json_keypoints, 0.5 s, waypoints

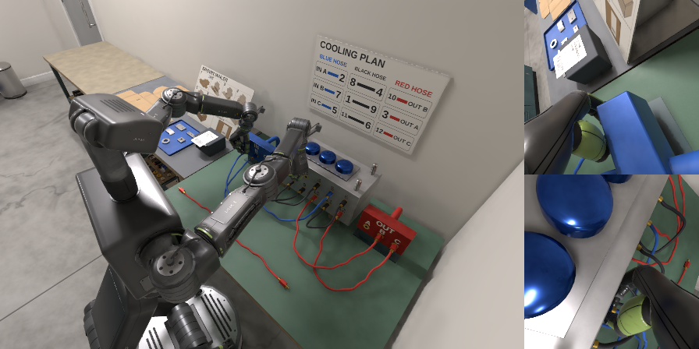R 599 36 146, -7 53 -85, -1 -85 -53, 9, tips 13 35 124, 24 60 125, 7 59 125, -10 43 56, -22 42 51. L 553 309 90, 6 -34 -94, 33 -88 34, 9, tips 12 -35 124, 25 -59 125, 7 -59 126, -10 -42 56, -22 -42 51. Base. Camera 15 -544 922, 43 57 -70, 81 -59 2
{"right": {"points": [608.3, -27.2, 247.9, 599.6, 48.7, 154.2, 599.3, 23.9, 138.7], "thumb": [12.9, 35.2, 123.6], "index": [24.3, 60.0, 125.4], "middle": [7.0, 59.0, 124.7], "ring": [-10.4, 43.3, 55.6], "little": [-21.9, 42.0, 50.7]}, "left": {"points": [546.7, 350.3, 202.7, 558.1, 296.4, 95.1, 548.7, 322.0, 85.2], "thumb": [12.2, -35.3, 123.7], "index": [25.0, -59.4, 125.3], "middle": [6.9, -59.2, 125.6], "ring": [-10.4, -42.0, 56.0], "little": [-22.0, -42.1, 51.0]}, "base": [0.0, 0.0, 0.000]}

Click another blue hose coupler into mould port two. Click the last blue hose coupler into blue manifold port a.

{"right": {"points": [611.2, -26.6, 248.2, 603.2, 45.7, 152.1, 603.1, 28.7, 141.5], "thumb": [18.2, 62.2, 111.5], "index": [21.3, 44.7, 119.5], "middle": [5.6, 45.4, 118.2], "ring": [-10.6, 43.6, 55.3], "little": [-21.4, 42.0, 50.6]}, "left": {"points": [551.6, 350.3, 203.2, 561.7, 300.5, 94.1, 555.5, 318.2, 87.2], "thumb": [18.8, -62.8, 111.5], "index": [21.0, -43.4, 119.3], "middle": [4.8, -43.2, 117.6], "ring": [-10.6, -42.2, 55.8], "little": [-21.3, -41.3, 51.6]}}
